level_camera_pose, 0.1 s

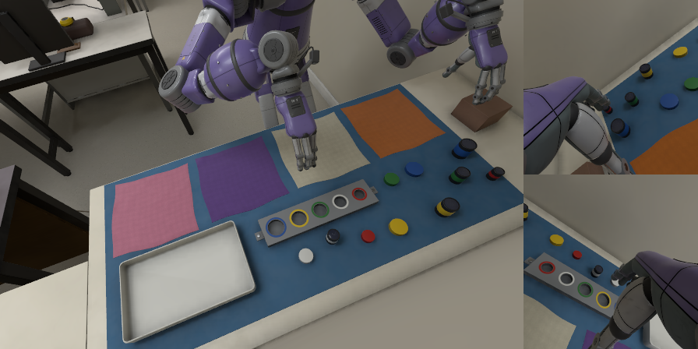R 56 484 386, 0 100 0, 31 0 -95, 96, tips 15 -12 123, 21 106 124, 4 106 125, -13 107 122. L 498 475 551, 0 100 0, -31 0 95, 96, tips 15 12 123, 21 -106 124, 4 -106 125, -13 -107 122. Base. Camera 674, -7 84 53, 100 9 0
R514621347500600500531500405096t500500500i500500500m500500500r500500500 L624619388500600500469500595096t500500500i500500500m500500500r500500500 B500500500

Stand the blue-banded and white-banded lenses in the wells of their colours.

L625619388500600500469500595096 B528474514
